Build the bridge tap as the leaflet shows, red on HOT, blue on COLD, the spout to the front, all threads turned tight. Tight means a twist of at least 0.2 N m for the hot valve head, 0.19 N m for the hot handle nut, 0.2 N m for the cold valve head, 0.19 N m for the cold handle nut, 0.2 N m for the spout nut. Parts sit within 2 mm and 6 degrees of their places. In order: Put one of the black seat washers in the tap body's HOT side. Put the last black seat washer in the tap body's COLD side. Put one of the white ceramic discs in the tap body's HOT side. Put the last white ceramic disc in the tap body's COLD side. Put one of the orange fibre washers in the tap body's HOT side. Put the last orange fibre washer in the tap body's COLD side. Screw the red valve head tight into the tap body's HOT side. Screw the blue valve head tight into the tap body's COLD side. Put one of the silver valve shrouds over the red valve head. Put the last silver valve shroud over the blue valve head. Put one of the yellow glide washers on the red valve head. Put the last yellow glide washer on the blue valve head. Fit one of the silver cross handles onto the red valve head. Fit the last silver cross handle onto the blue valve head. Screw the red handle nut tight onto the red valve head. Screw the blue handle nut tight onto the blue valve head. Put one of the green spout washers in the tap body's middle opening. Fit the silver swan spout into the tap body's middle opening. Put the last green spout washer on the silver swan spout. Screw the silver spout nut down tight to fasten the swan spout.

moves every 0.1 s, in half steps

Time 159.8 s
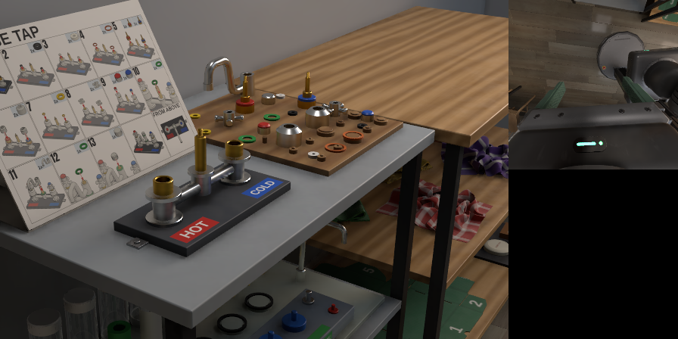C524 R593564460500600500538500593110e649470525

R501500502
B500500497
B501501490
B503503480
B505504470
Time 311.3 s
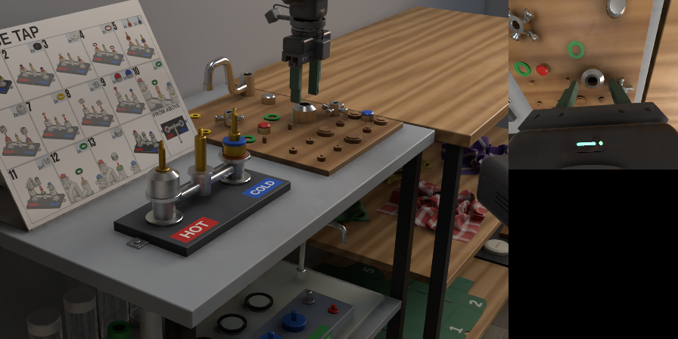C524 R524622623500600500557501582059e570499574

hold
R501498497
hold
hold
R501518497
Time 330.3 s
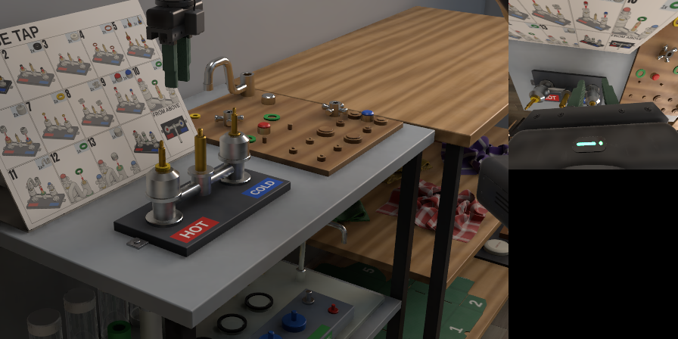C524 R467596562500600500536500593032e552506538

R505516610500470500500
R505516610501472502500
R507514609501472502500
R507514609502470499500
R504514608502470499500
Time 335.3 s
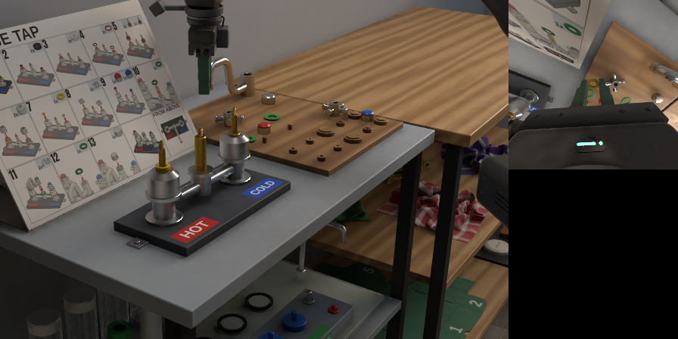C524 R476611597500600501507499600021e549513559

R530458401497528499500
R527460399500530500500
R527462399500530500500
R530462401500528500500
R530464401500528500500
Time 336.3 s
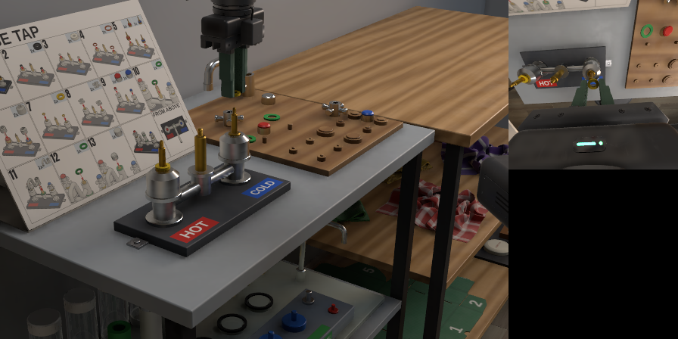C524 R490596547500600501554499584021e569490532

R505514484
R503506495
hold
R503498501
hold
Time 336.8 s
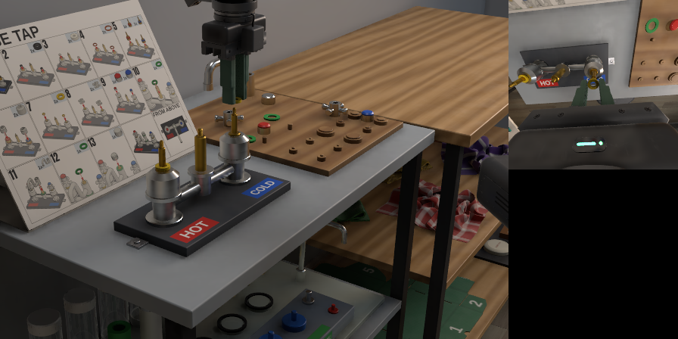C524 R491598545500600500556500583021e568491531

hold
R501500502
R501500504
hold
hold
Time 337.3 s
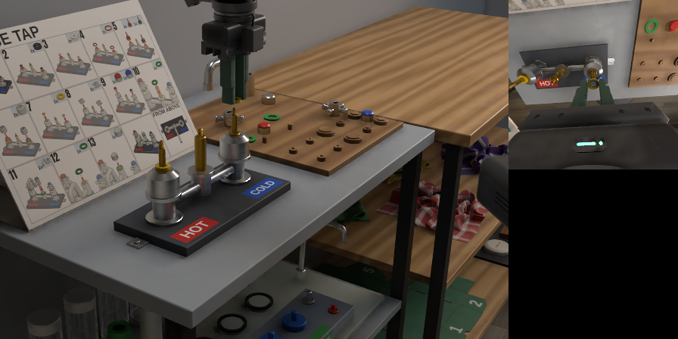C524 R491599546500600500556500583021e568491532

hold
R502502499
R502508499
R502520499
R501528502
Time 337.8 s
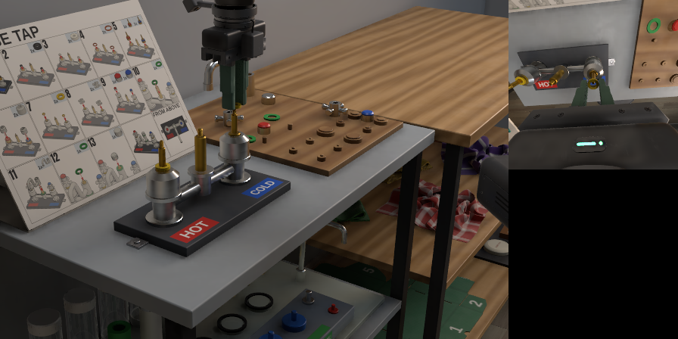C524 R491602545500600500556500583021e567492531

R503526501
R503522501
R502528499
R502534499
R502528499
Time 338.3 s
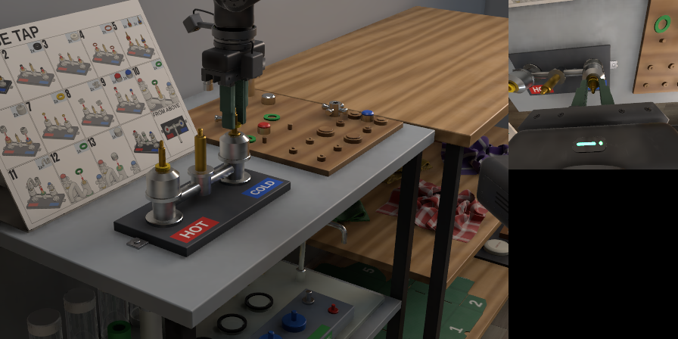C524 R491610545500600500556500583021e563495531

R503518501500500500510
R503508501
hold
hold
hold
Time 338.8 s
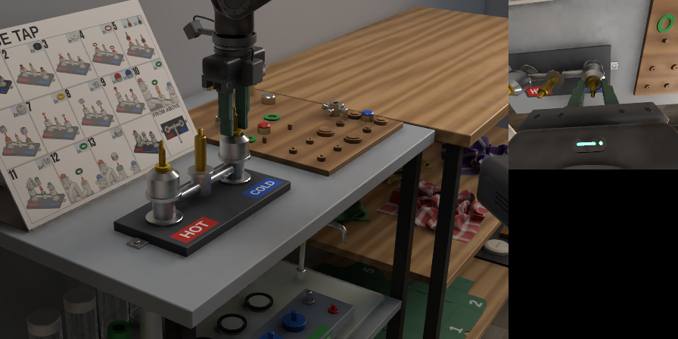C524 R491612546500600500556500583031e562496531

hold
R501474502
R501446504
R501424516501502502500
R500422534
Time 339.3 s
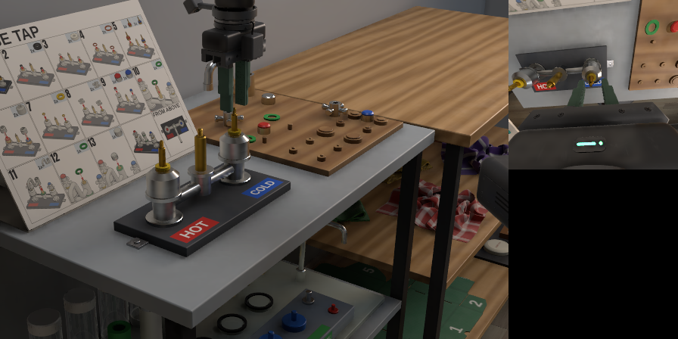C524 R490599548500600500556500583031e567492532

R498448559500504500500
R496484581500506500500
R497518591500506500500
R497534591500506500504
R497542591500506500500
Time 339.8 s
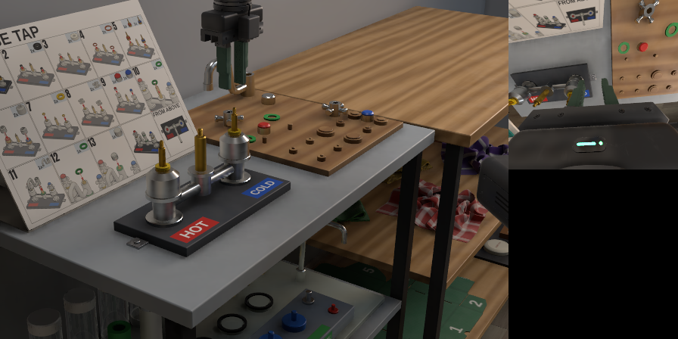C524 R489600570500600500561500579031e565494542

R496542594500506500500
R498544593502506499500
R497544591502506499500
R497542591501506502500
R497542591501506502500
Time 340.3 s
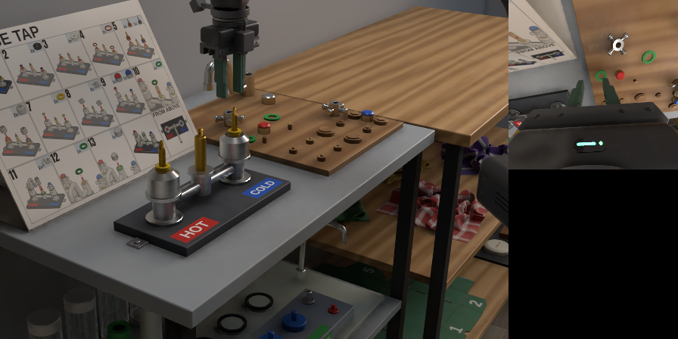C524 R487612596500600500565500576035e557504556

R496544589500506500500
R495546585502504499500
R499542570
R500534548501502502500
R501518523
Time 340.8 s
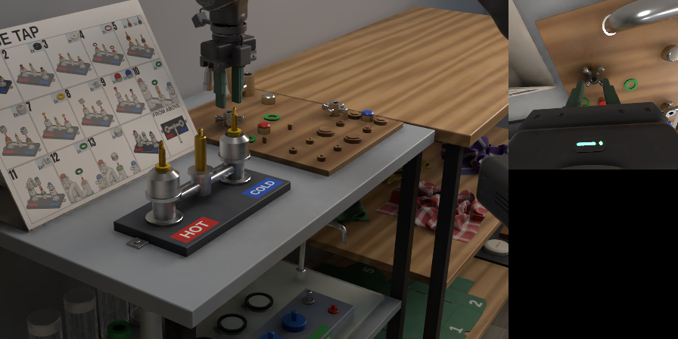C524 R486624614500600500567500574035e551516568

R502504506
hold
hold
hold
hold
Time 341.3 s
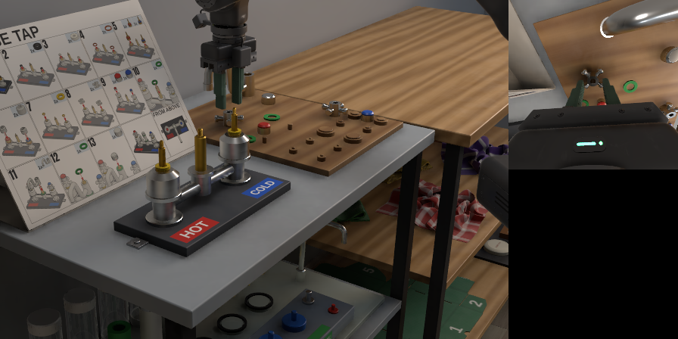C524 R486624614500600500567500574035e551516569

R501498497
R503498495
hold
hold
hold
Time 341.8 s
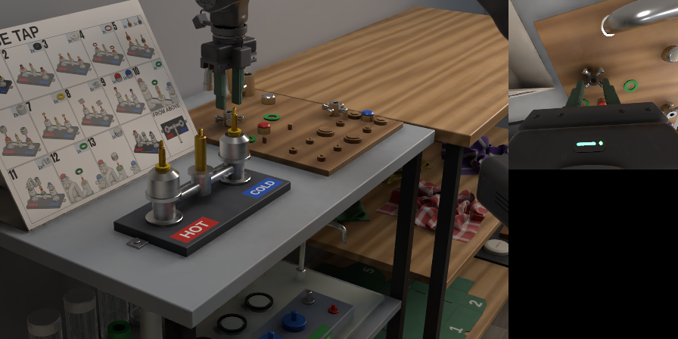C524 R486624614500600500567500574035e551516568

R502512499500502500500
R502526499500504500500
R502524499
R502514499
hold
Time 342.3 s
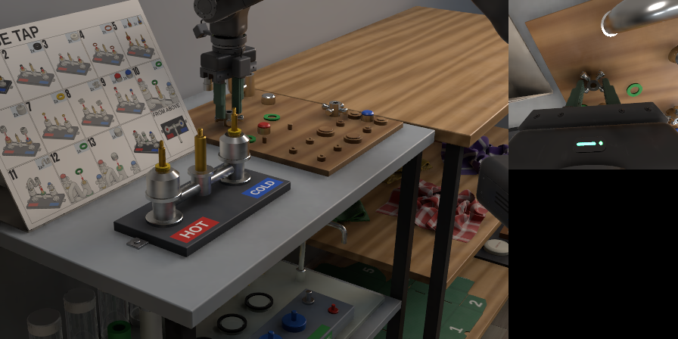C524 R486629614500600500569500573035e549519569

hold
R502498499500500500465
hold
hold
hold
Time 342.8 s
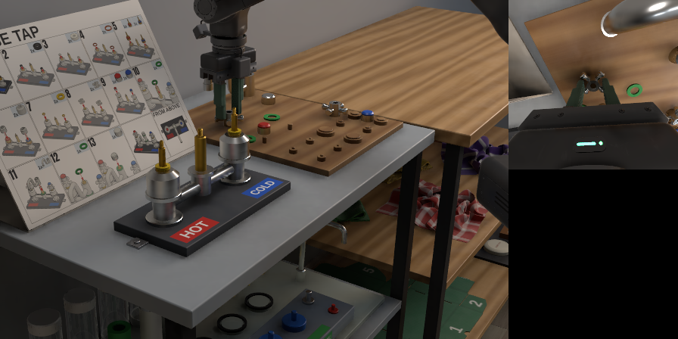C524 R486629614500600500569500573024e549519569

hold
hold
hold
hold
R501490497
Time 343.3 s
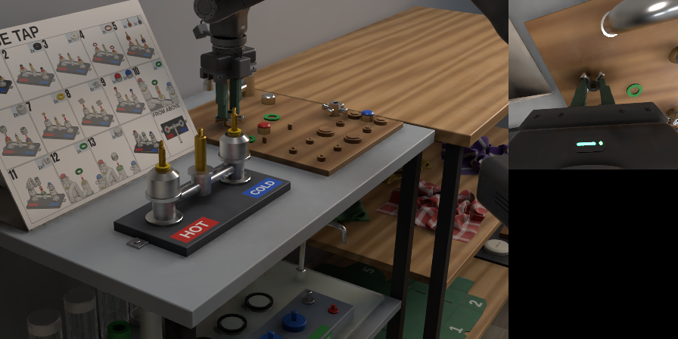C524 R486629614500600500569500573023e549519569

R501482496
R498472480502502499500
R496466459502506499500
R489460432500510500500
R485458412500514500500
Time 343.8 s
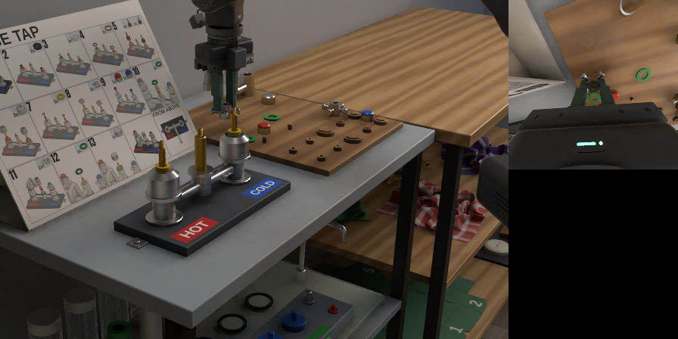C524 R484621603500600500573499569023e551514564

R482458403500516500500
R482458401500516500500
R482460401498516501500
R482460401498516501500
R484462400500516500500
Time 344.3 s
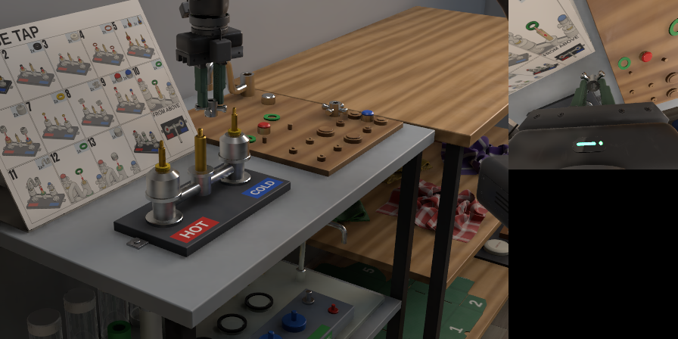C524 R479611576500600500582500557023e553506548

R484462400500514500500
R482462401500514500500
R482462401498516501500
R482464401498516501500
R482464401500516500500
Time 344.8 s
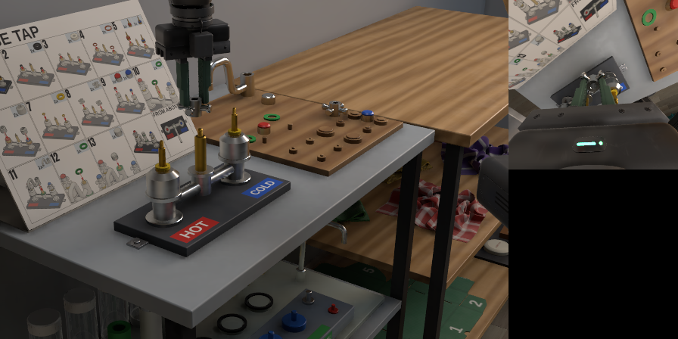C524 R474602552501600500589499545023e555502534

R480464402500516500500
R482466401500514500500
R482468401498514501500
R482470401499516503500
R482474401501516502500
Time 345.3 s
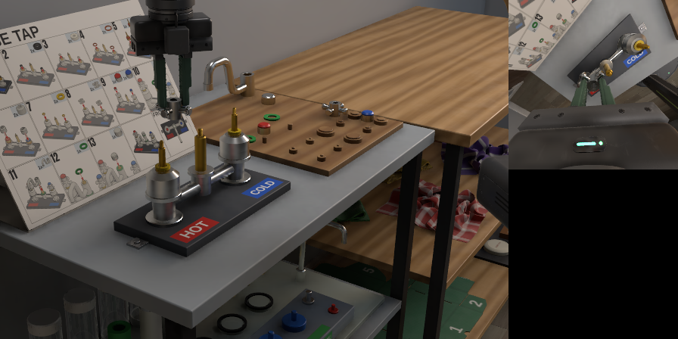C524 R468593522500600500595500530023e556502521

R483482405500514500500
R487500431500510500500
R494516460
R499512484498502501500
hold
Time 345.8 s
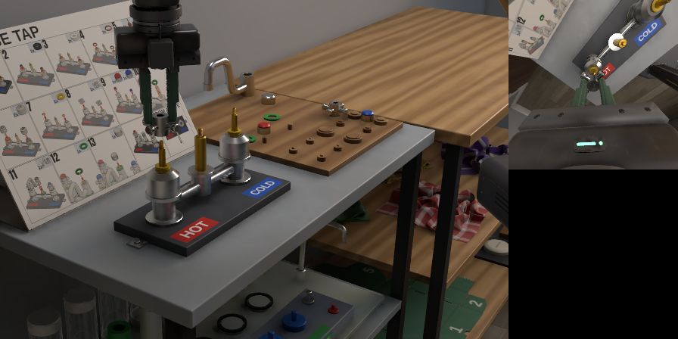C524 R465594508500600500597500524023e554506513

hold
hold
hold
hold
R501500504
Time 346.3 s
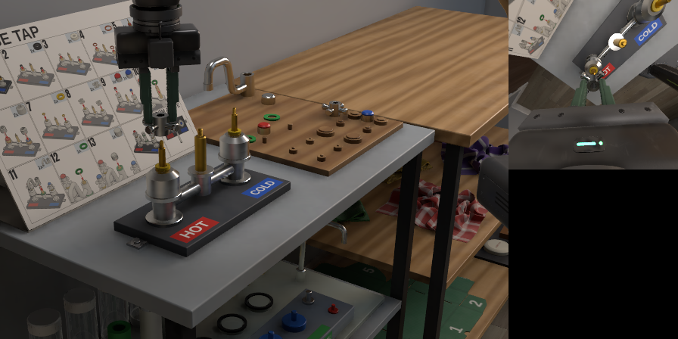C524 R465594508500600500597500524023e554506513

R502500506
hold
hold
hold
R503502501
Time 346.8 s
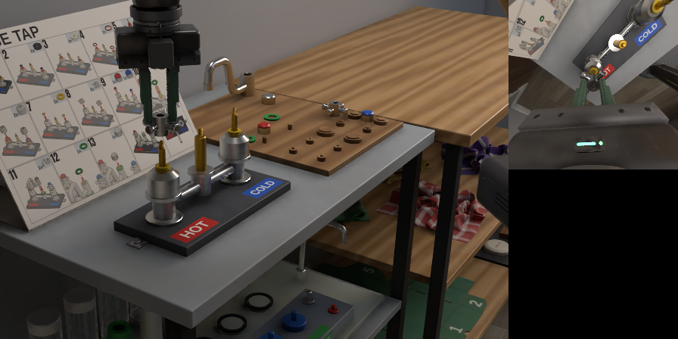C524 R465594508500600500597500524023e554506514

R503508501
R503518501
R503528501
R503536501
R501536502
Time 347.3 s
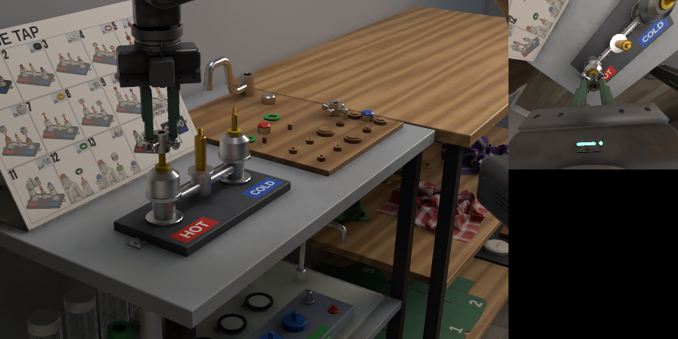C524 R465601508500600500597500524023e552508513

R503530501
R503524501500500500510
R502512499
hold
R503498501
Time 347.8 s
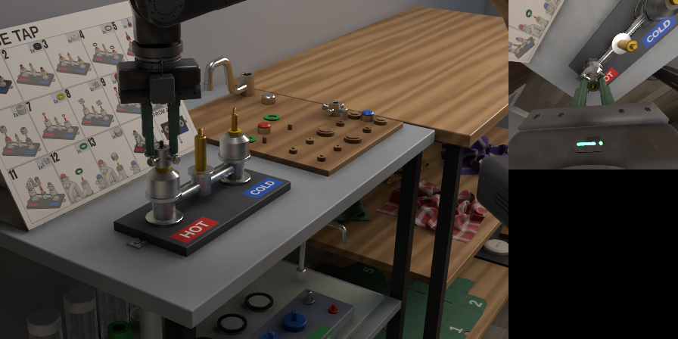C524 R465606508500600500597500524031e550510513

hold
hold
R501498502
hold
hold
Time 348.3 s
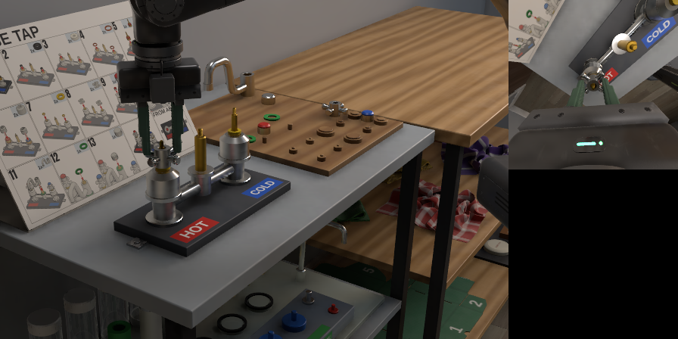C524 R465606508500600500597500524033e550510513

hold
R504472505
R510446512
R526436538
R541444565
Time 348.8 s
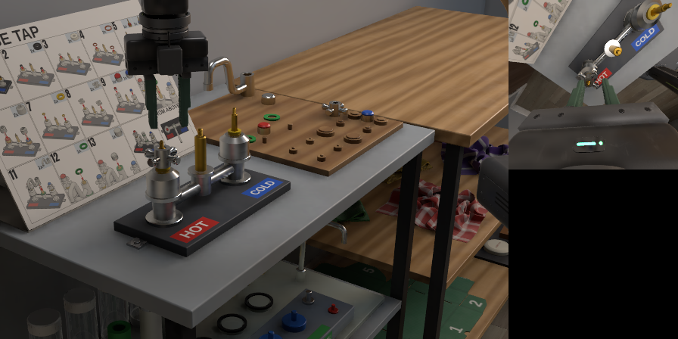C524 R468597512500600500597500524033e554505515

R552464584500502500500
R557484589
R558500593
R558506593
R558514593500502500500
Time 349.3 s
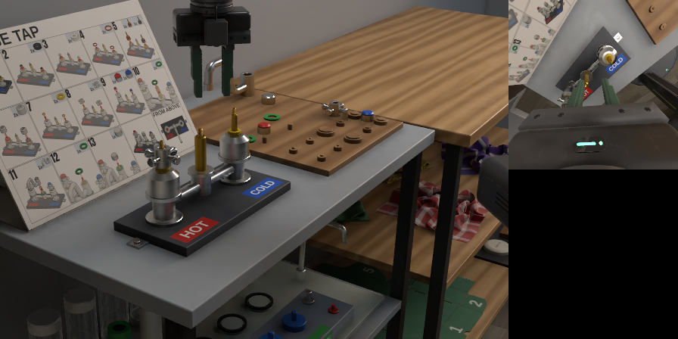C524 R484594538500600500597500523033e565493527

R560518590
R560520590
R557522589502502499503
R557524589
R557526589
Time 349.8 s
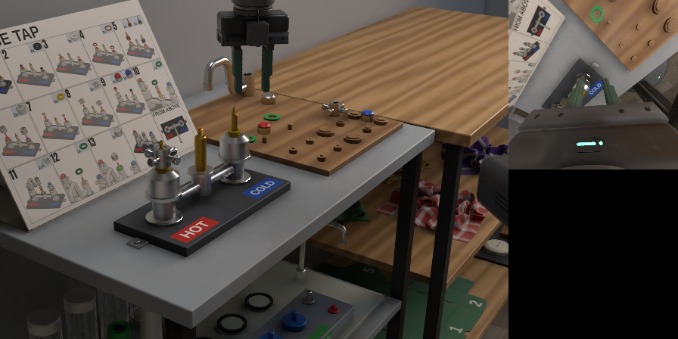C524 R499600563500600500598500522036e571489538

R557526589
R557528589500502500500
R557526589
R557526587
R557528587
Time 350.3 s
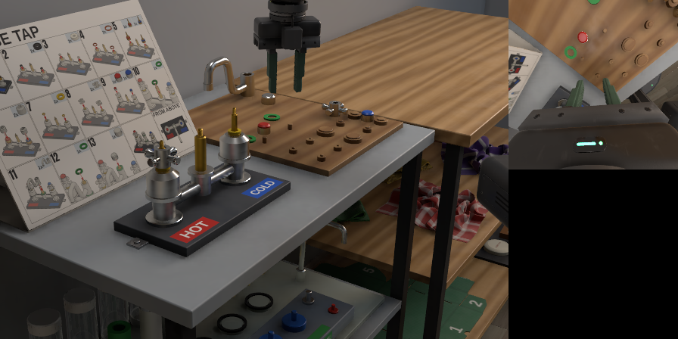C524 R514608587500600500598500521036e574488550

R557528587
R557528589
R557526589502502499500
R557528587
R556530585500502500500
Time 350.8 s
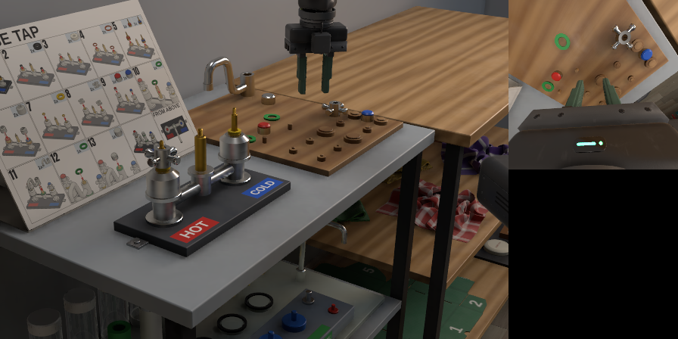C524 R529616612500600500598500520036e576491564

R557530587
R555530583
R547528569
R535526552
R519514528
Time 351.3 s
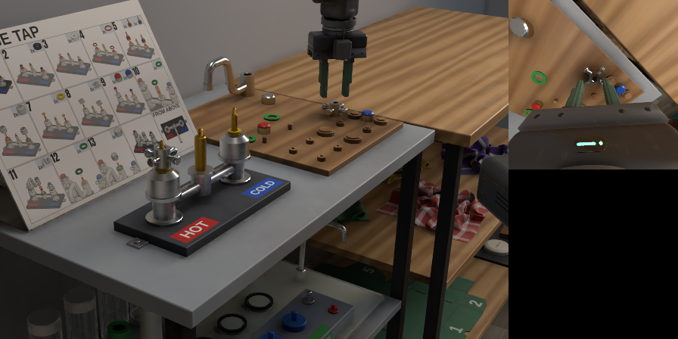C524 R540623630500600499598500520036e577497579

hold
hold
hold
hold
hold
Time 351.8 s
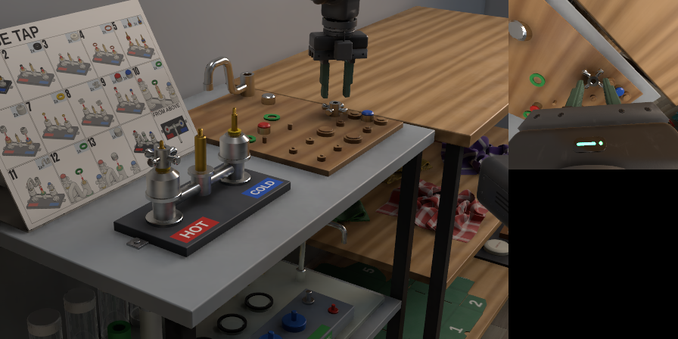C524 R541624631500600500598500519036e577497579

hold
R503496495
hold
R501498497
hold
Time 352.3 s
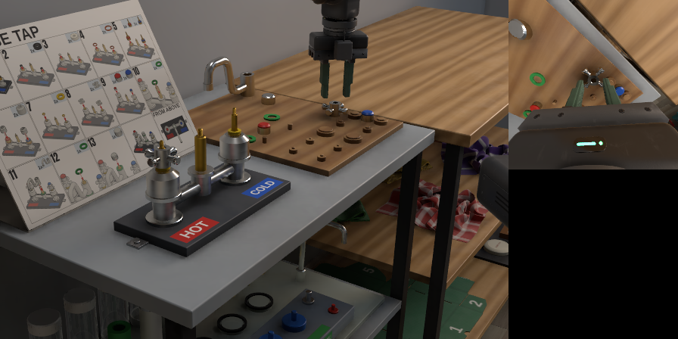C524 R541624631500600500598500519036e577497579

hold
R504512499500504500500
R504526499500508500500
R502526499
R501516497
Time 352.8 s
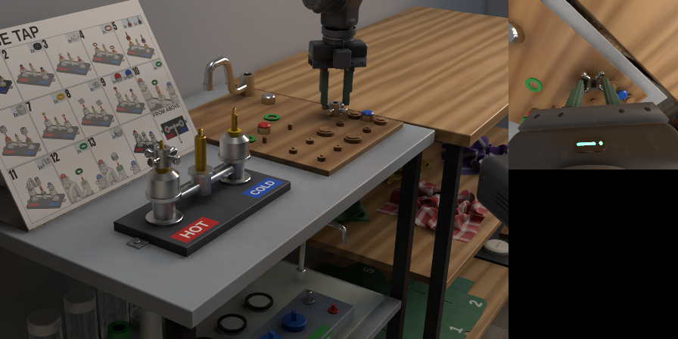C524 R541629631500600500599500516036e575499581

hold
hold
hold
R502498499500500500464
hold
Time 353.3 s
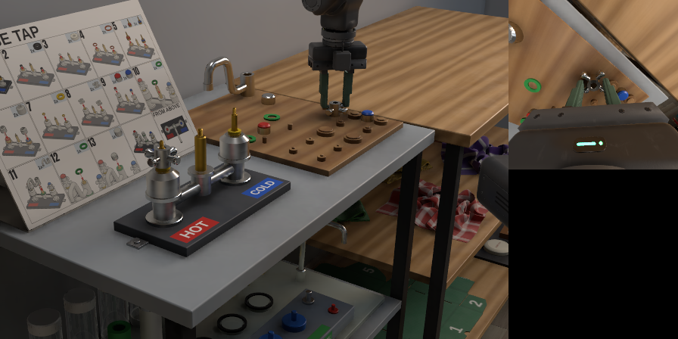C524 R541629631500600500599500516036e575500581

hold
hold
hold
hold
hold
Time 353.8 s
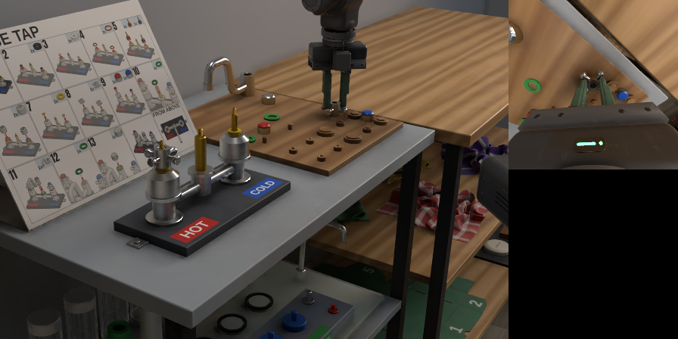C524 R541629631500600500599500516023e575500581

hold
R502490499
R501482496
R492472482
R482464462
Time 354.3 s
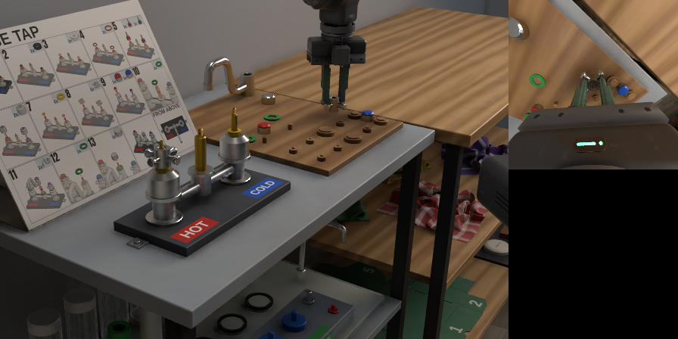C524 R540626629500600500599500516023e576498579

R466458437
R456454419500498500500
R452454412500496500500
R450456413
R450458413500498500500
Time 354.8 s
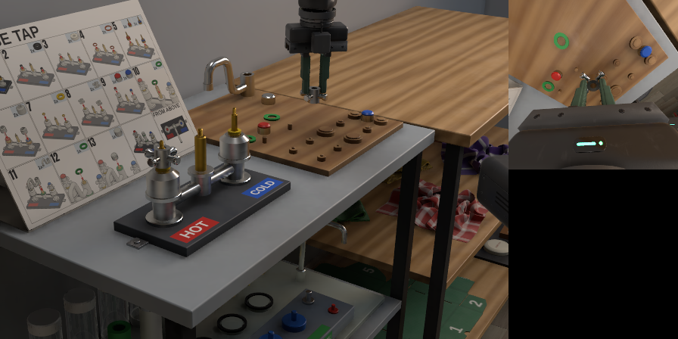C524 R526614606501600500598499518023e576491564

R449458411
R451458410499498503500
R449458411499496503500
R449460411
R449460411500498500500
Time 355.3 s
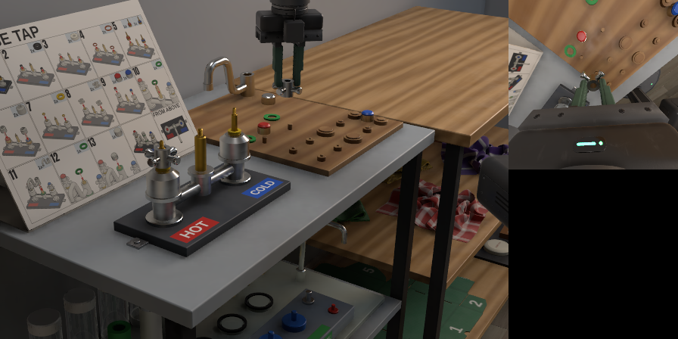C524 R512603582500600500598500520023e577487549

R451460410
R449462411498498501500
R449464411498496501500
R449466411
R449470411500498500500
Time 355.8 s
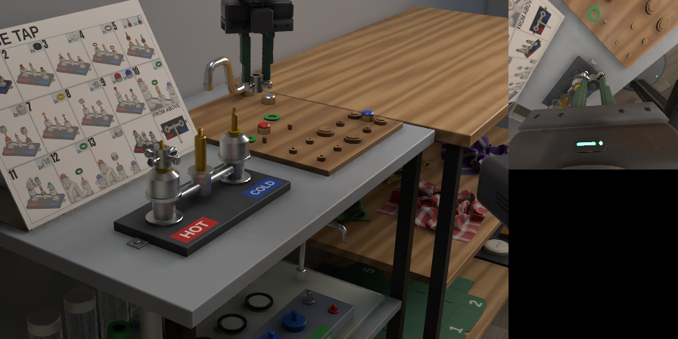C524 R498593557500600500598500522023e575486538

R450478415500498500500
R463498436
R480514462
R491514486
hold
